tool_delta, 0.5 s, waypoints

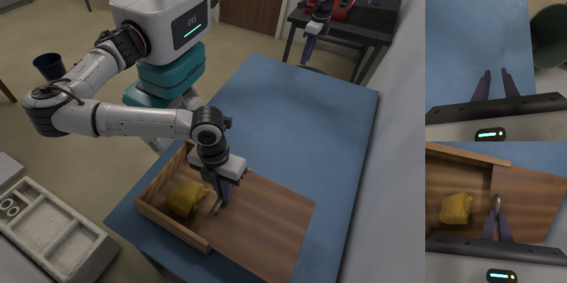R 36 592 283, 17 98 -10, 85 -20 -50, 10. L 396 568 902, 0 100 0, 59 0 80, 30. Base. Camera 705, 0 78 62, 100 -1 0

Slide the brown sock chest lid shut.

R501361472500500500490 L500500500 B500500500
